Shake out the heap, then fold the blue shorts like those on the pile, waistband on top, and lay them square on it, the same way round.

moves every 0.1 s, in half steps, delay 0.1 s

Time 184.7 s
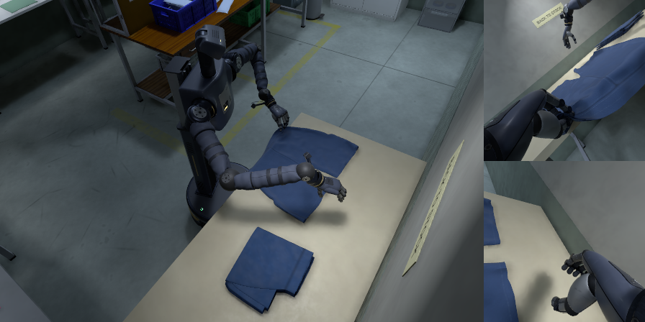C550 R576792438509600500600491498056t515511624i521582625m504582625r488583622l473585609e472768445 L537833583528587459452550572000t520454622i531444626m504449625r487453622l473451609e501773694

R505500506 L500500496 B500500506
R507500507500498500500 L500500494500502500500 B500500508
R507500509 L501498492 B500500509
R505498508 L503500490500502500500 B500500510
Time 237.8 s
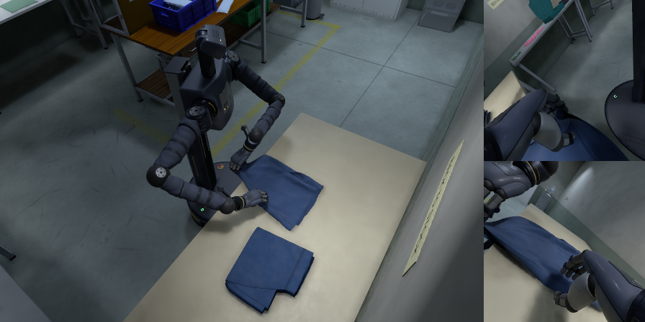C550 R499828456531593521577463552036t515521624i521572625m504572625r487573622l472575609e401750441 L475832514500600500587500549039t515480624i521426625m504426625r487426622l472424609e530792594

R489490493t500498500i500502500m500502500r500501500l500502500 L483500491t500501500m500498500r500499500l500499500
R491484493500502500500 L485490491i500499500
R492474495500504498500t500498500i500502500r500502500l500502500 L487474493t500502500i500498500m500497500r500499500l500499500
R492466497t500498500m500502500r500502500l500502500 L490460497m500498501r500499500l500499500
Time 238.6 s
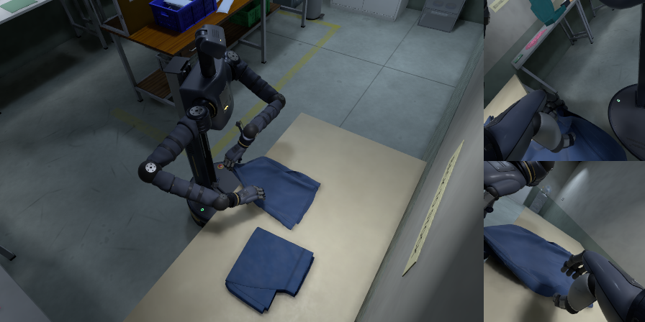C550 R495817453533592521578461549043t515518624i521576625m504576625r487576622l473579610e393749445 L470821510500600500587500549044t514482624i521423625m504423625r487424622l472421609e530787587

R494460498t500498500 L494454500t500502500i500498500m500497500r500498500l500498500e523438486
R496464498502504500500t500497500i500502500m500502500r500503500l500502500 L504466504498492502500t500502500e522462506
R496472498502504498500r500502500 L519478510496478506500t500502500i500498500m500497500r500498500l500498500e523488532
R498482500 L535484515494470505500t500502500i500498500m500497500r500498500l500498500
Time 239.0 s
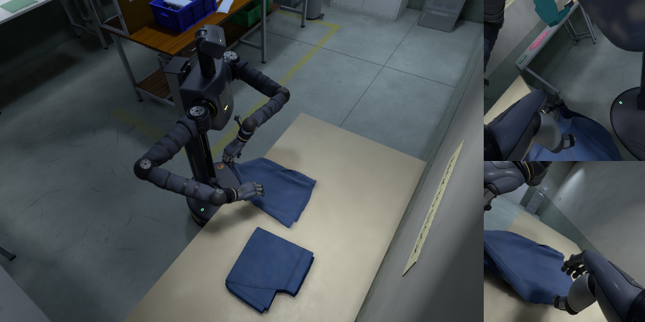C550 R494808452534592520579460547048t515515624i521578625m504578625r487579622l473581610e388747448 L469812510500600500586500551048t515484624i521421625m504421625r487422622l472420610e535775585

L541484519494470505500t500502500m500497500r500498500l500498500
L544486522494470505500t500503500i500498500r500498500l500498500
L550488524494470505500i499498500m500498500r500498500l500498500
L554488525493470507500t500503500i499497500m500498500r500497500l501498500e508528569
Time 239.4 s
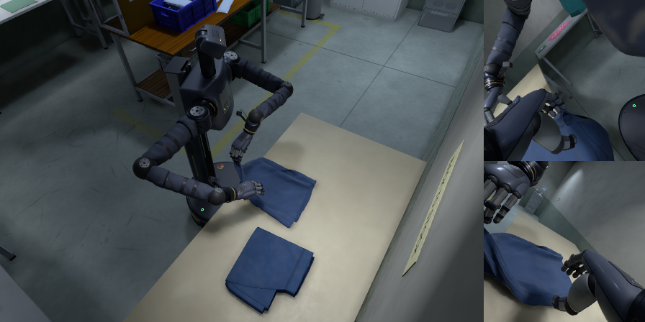C550 R494805452535591520579459546050t515514624i521579625m504579625r487580622l473582610e387747449 L479808514496600493570508571054t515487624i521418625m504418625r487420622l472417610e541776597

L556486527494470505500i500498500m500499500l501498500e480576567
L562488529494470505500t500502500r500497500l500498500e459600561
L566490532494470505500t500502500m500499500l500498500e451592556
L568490532496470506500t500502500i500499500r500498500l500498500e454572548
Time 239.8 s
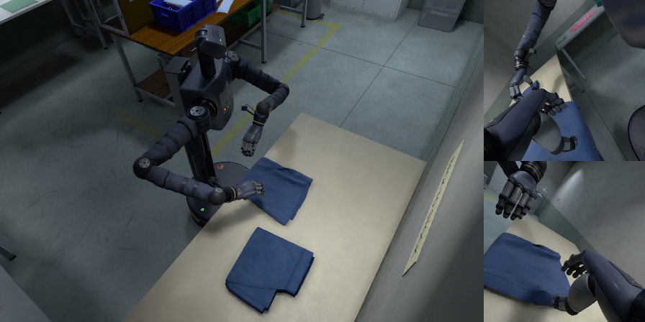C550 R494805452535591520579459546050t515514624i521579625m504579625r487580622l473582610e387747449 L492805520493599487551515585058t515489624i521416625m504416625r487416622l472414610e537790612

L568490532496470504500e458556543
L570490532496470504500t500503500i500498500m500498500r500498500l500498500e462546541
L570490532494470505500t500502500i500499500m500499500l500499500e463540537
L569490534494470505500t500503500i500497500m500497500r500497500l500498499e461536531
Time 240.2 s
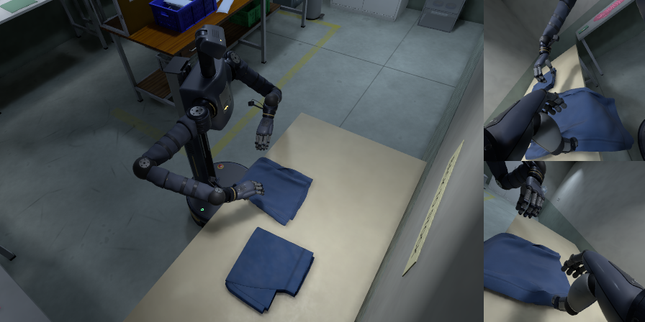C550 R494805452535591520579459546050t515514624i521579625m504579625r487580622l473582610e387747449 L506803526493598481532520593061t515491624i521415625m504415625r487415622l472412609e528803623

L567492534496470504500t500501500i500499500m500499500r500499500l500499500e462534523
L566492532496470504500t500503500i500497500m500497500r500497500l500497499e464530517
L566492530494470505500t500502500i500499500m500499500r500499500l500497499e465528509
L564492529494470505500t500503500i500497500m500497500r500497500l500497499e462528501
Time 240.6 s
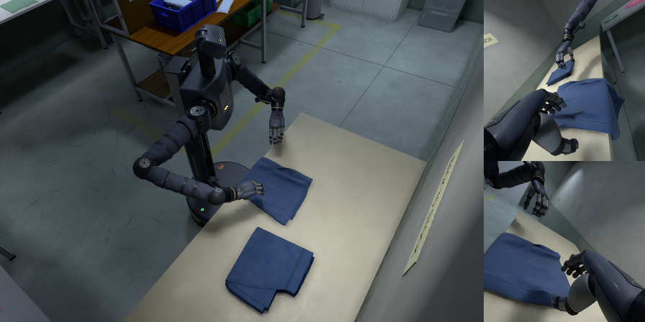C550 R494805452535591520579459546050t515514624i521579625m504579625r487580622l473582610e387747449 L523800534494596474506526596067t515494624i521412625m504412625r487412622l472410609e520811629

L560494529496470506500i500499500r500499500l500499500e463528491
L556494527496470506500t500503500i500497500m500497500r500497500l500498499e461526483
L552494524494470503500t500502500i500498500e462524475
L547492520494470503500t500503500i500497500m500497500r500497500l500497499e461524467
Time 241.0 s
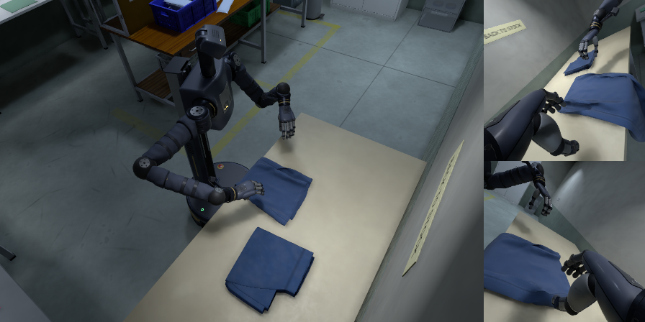C550 R494805452535591520579459546050t515514624i521579625m504579625r487580622l473582610e387747449 L536799540496595468482530594072t514497624i521410625m504409625r487409622l472408608e511817627

L543494518494470505500m500498500l500499500e461520459
L537494517496470506500t501503500i500497500m500497500r500497500l500498499e458518452
L531496515496470504500e458516448
L517496509496480502500e469510463
